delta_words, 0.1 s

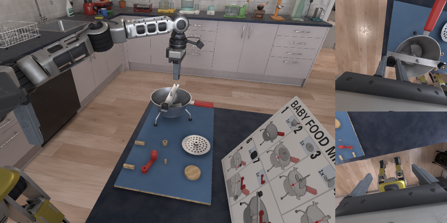R -213 216 181, 0 100 0, -18 0 -98, 110. L 44 366 806, 0 100 0, -27 0 -96, 24. Base. Camera 1438, 1 57 83, 100 -2 0

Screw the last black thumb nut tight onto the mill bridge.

R right 0 L down 20 tipaway 0 close 23 B500500500
